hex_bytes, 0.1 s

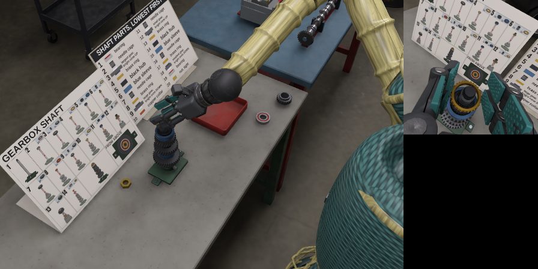R -113 962 865, -76 64 12, 15 0 99, 45. Base. Camera 1223, 0 77 64, 100 0 0

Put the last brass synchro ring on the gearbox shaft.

79D7FE84E800800800B75800800800
